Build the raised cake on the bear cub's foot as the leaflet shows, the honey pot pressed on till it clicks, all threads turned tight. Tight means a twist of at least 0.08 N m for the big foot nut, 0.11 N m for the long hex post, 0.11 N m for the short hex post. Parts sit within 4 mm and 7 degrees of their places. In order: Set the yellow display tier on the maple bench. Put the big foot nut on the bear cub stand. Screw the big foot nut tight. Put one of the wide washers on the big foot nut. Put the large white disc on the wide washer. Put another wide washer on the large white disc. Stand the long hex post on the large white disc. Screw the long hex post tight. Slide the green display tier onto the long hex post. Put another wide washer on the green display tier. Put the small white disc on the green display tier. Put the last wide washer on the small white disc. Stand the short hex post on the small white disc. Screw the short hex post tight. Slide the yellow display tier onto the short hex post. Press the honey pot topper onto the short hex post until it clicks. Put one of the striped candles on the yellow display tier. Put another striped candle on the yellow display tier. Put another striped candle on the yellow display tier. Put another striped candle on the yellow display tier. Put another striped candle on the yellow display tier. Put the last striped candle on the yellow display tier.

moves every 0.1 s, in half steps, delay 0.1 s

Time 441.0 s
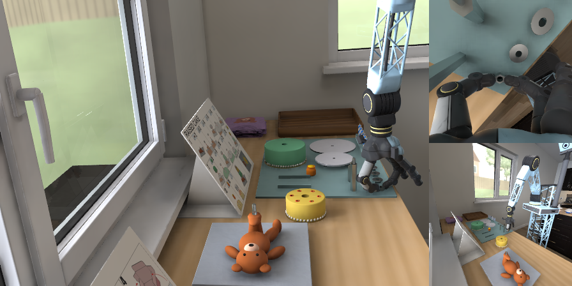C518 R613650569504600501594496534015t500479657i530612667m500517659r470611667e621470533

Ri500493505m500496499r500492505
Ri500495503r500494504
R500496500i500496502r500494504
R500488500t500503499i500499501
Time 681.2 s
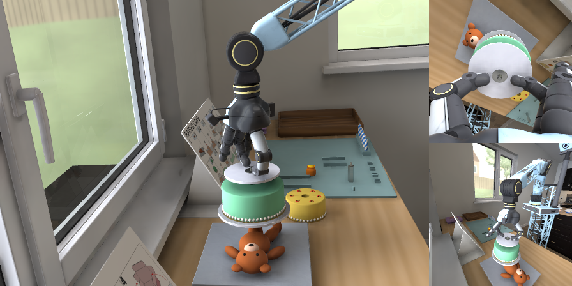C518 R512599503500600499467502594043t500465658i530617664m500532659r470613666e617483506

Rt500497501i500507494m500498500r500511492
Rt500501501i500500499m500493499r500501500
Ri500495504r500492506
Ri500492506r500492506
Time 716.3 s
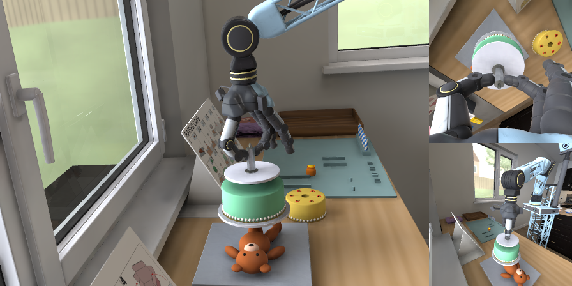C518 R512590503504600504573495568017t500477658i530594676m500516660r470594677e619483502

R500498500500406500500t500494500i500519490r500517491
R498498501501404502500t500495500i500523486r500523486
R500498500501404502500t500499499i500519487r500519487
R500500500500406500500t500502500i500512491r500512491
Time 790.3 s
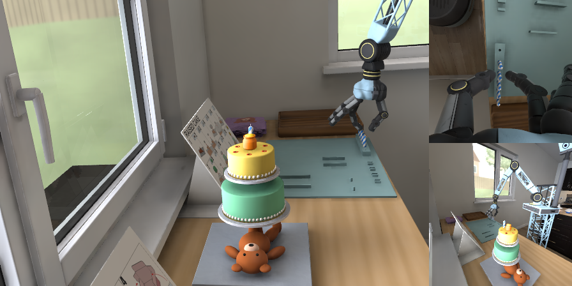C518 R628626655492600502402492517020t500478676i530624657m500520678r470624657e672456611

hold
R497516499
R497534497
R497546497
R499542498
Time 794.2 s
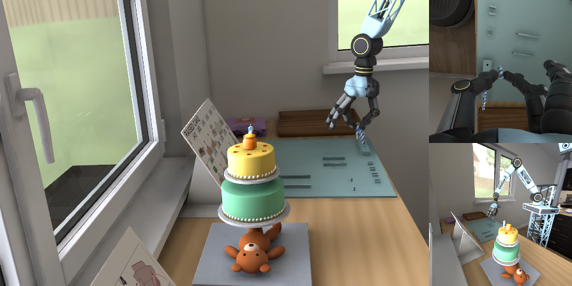C518 R614617637492600501400492502007t500484675i530596675m500514677r470599675e667449597

R432458419498480501500e484480446
R431458422500480500500
R430458420500480500500
R430458420500478500500
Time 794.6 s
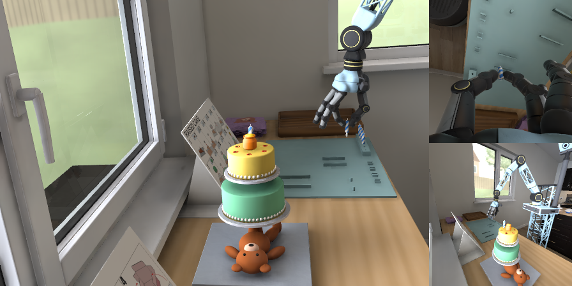C518 R599608620491600500401491487007t500484675i530596675m500514677r470599675e664445585

R431458422498478501500
R430458420498480501500
R431458422498480501500
R433458421500478500500
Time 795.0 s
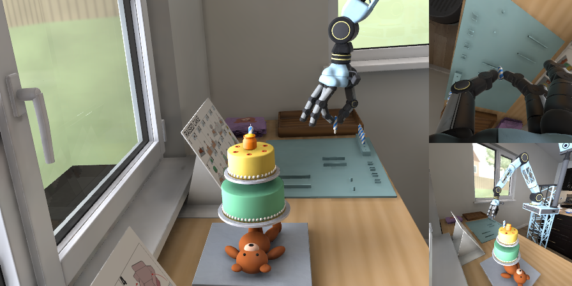C518 R585600604491600498404491473007t500484675i530596675m500514677r470599675e662443577

R431458422500478500500
R430458418500480500500
R430458420498480501500
R433458421498480501500
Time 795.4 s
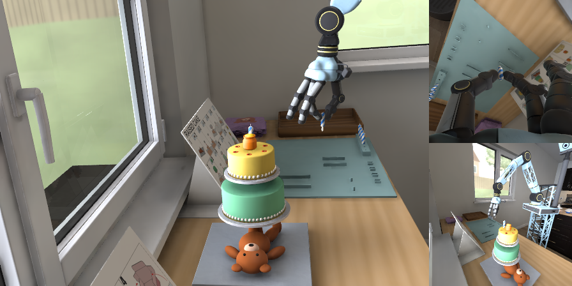C518 R571591587492600497410492458007t500484675i530596675m500514677r470599675e659443571

R433458421500480500500
R430458420500480500500
R430458420500478500500
R432458423498478501500
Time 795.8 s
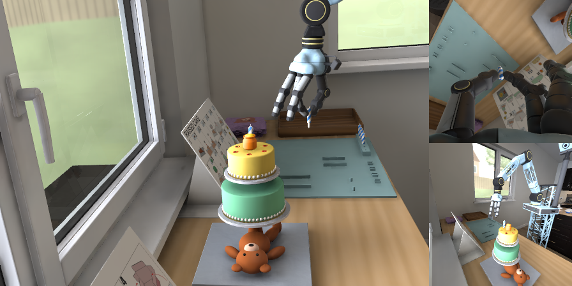C518 R557582570493600496417492445007t500484675i530596675m500514677r470599675e654444565

R433458421498480501500
R432460419500480500500
R432460419500480500500
R431458422500478500500
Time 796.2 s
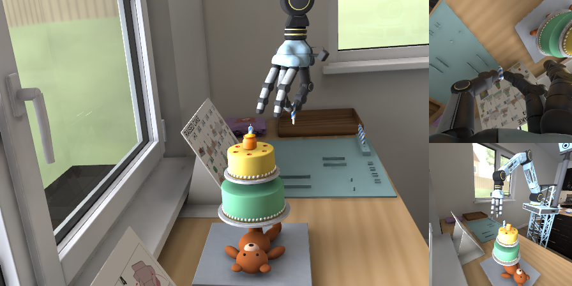C518 R543574554494600495426492433007t500484675i530596675m500514677r470599675e647448561

R432458423498478501500
R431458422498480501500
R432458419499480503500
R432458419501480502500
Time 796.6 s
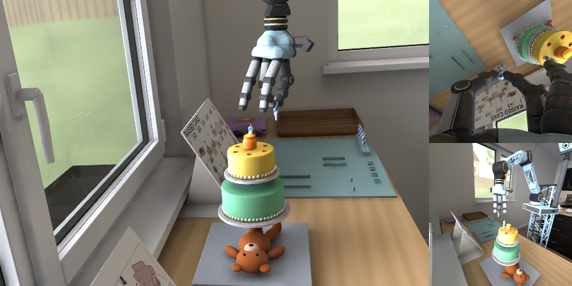C518 R529565537495600493437491423007t500484675i530596675m500514677r470599675e638454556

R431460422501480502500
R430466420500478500500
R430474418500478500500
R434502425501480502500
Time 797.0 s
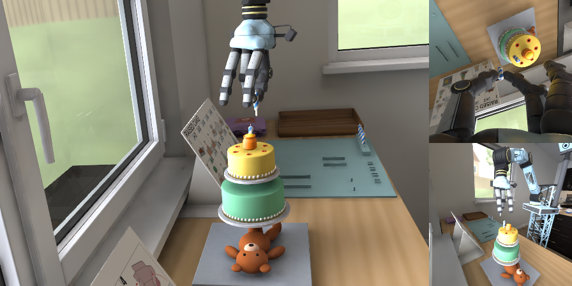C518 R515557521496600493450492414007t500484675i530596675m500514677r470599675e626464548

R446542437499484503500
R463566459498490501500
R481564479498494501500
R493544494
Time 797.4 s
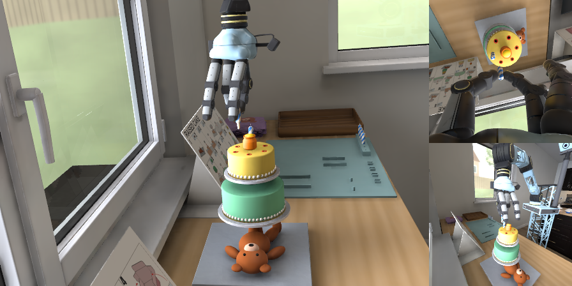C518 R504565509497600492458492409007t500484675i530596675m500514677r470599675e617476543

hold
R501504502
Rt500507497i500499501m500490497
hold
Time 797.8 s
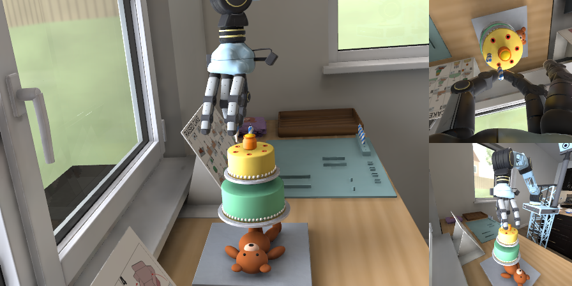C518 R504569508497600492459491409007t500484675i530596675m500514677r470599675e616476544

hold
hold
hold
R500506500504500499500
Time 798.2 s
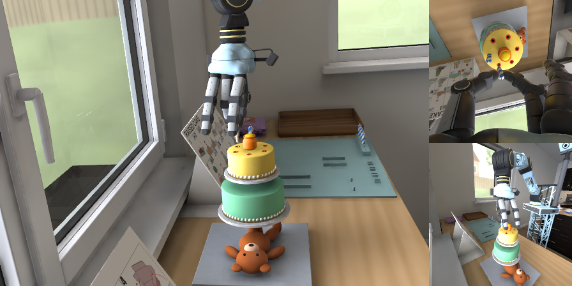C518 R504569508497600492459491409007t500484675i530595676m500514678r470599675e616476544

R497514499506500498500
R497518499
R498516501502500499500
R501514502
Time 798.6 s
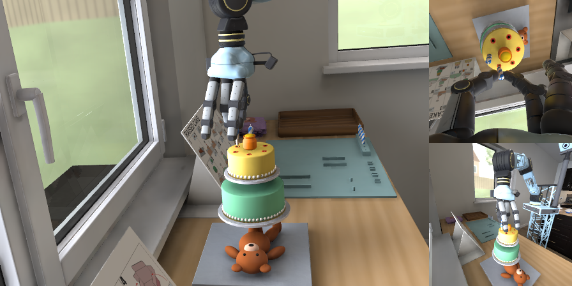C518 R504572508498600494459494409007t500484675i530595676m500514678r470599675e615478542

R500516500
R500518500
R501516502
hold
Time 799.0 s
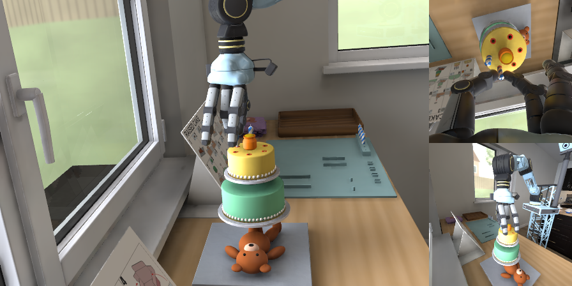C518 R504576508498600494459494409007t500484675i530595676m500514678r470599675e614479542

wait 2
Rt500505498m500492497
Rt500502499m500497499
Rt500499500m500501500
hold
Rt500499500m500501500
Rt500499500m500501500
Rt500497500m500503500
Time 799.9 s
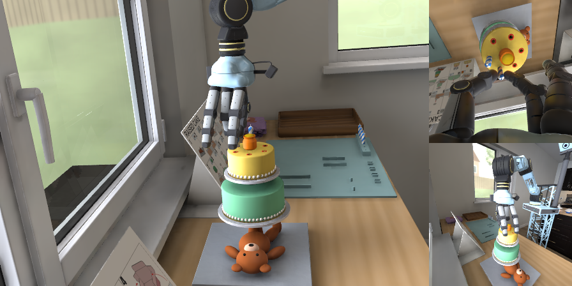C518 R504576509498600494459494409011t500483675i530595676m500516678r470599675e614479542

Rt500495500m500504500
Rt500496500i500505497r500505497
R500500500i500516492r500514491
Ri500517491r500515491
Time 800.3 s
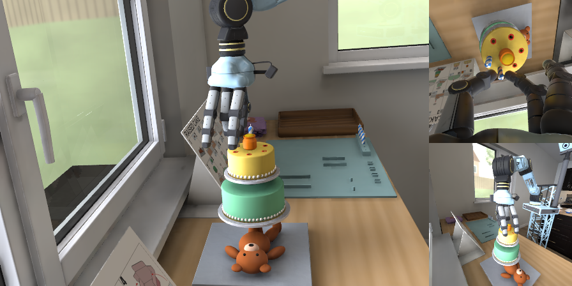C518 R504576509498600494459494409018t500479675i530597675m500520678r470601674e614479542

Ri500520487r500515490
Ri500515489r500513490
Ri500512491
Ri500507494
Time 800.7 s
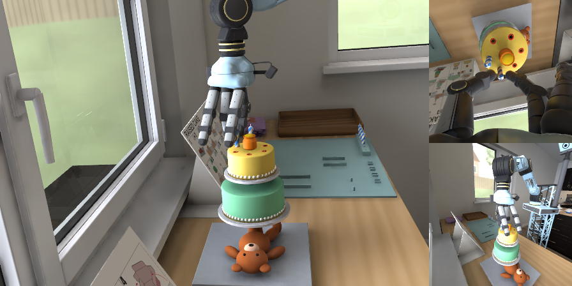C518 R504576508498600494459494409019t500478675i530620661m500521678r470619662e614479542

R502496499t500499501r500505496
R502480499
R500460500
R501438502
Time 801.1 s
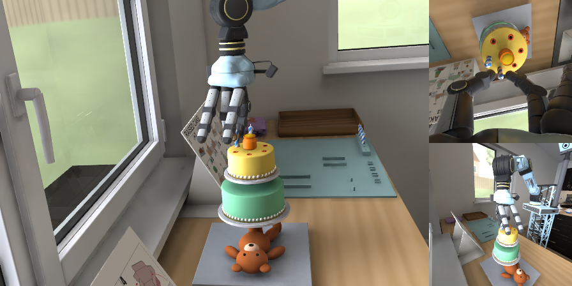C518 R504574508498600494459494409020t500477676i530624657m500521678r470624658e615478542

R507430506500502500500
R527446532500508500500
R552472561500514500500
R566492582499520498500
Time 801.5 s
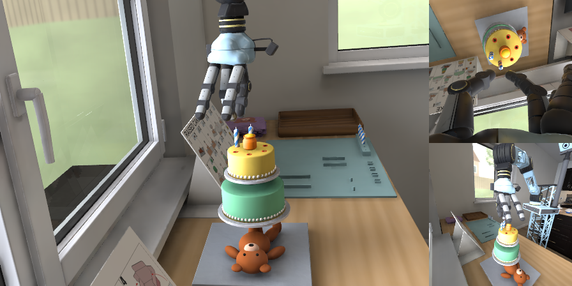C518 R507562512497600495456494411021t500477676i530624657m500521678r470625657e622469545

R570498587499522498500
R569510585500522500500
R571518584500520500500
R572522586499520498500
